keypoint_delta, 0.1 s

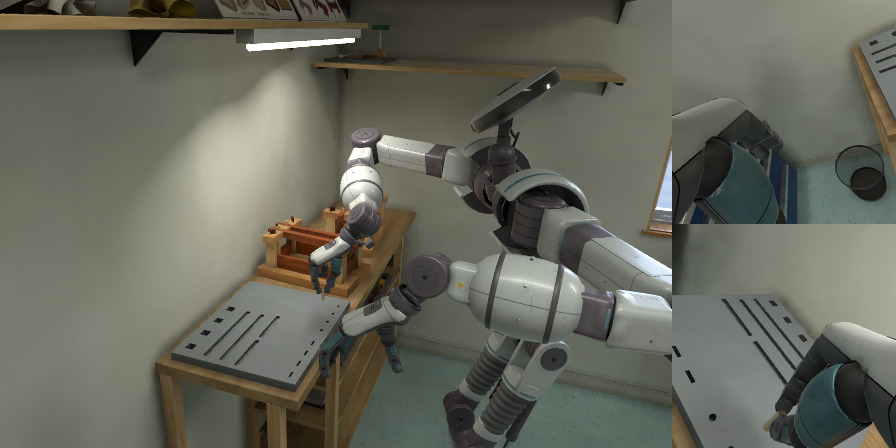R -22 778 1416, -6 100 -1, -98 -6 -18, 0, tips 21 46 153, 24 71 155, 9 55 79. L 69 653 864, 0 100 0, 100 0 2, 119, tips 22 14 152, 30 -130 154, 6 -130 154. Base. Camera 920, 1 37 93, 100 -2 0

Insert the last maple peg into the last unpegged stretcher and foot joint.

R500461541505500501496500498t501509497i501492497m500500500 L499501500501499499501500499
